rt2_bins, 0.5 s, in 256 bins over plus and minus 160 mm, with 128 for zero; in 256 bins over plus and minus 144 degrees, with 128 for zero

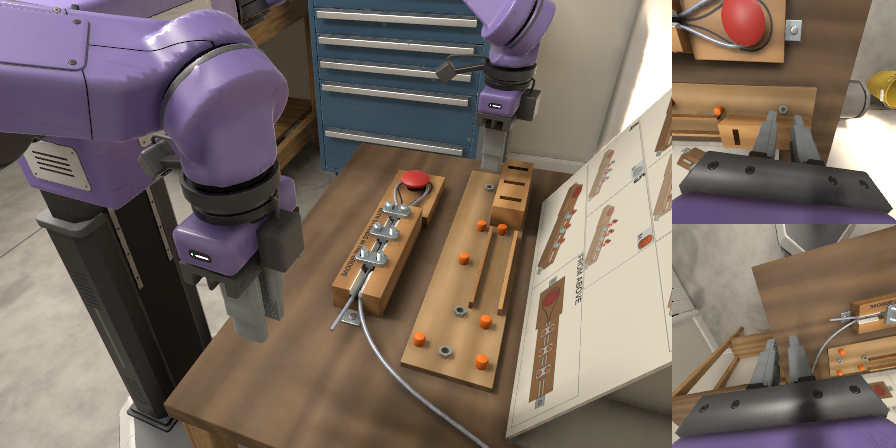R 418 -277 143, 0 0 -100, 1 100 0, 18. L 542 201 67, 0 0 -100, 11 99 0, 22. Base. Camera 623 -520 472, -36 71 -60, 91 42 -5

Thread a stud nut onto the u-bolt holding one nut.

0 128 128 128 128 128 128 207 123 125 111 128 128 144 195 128 128 128
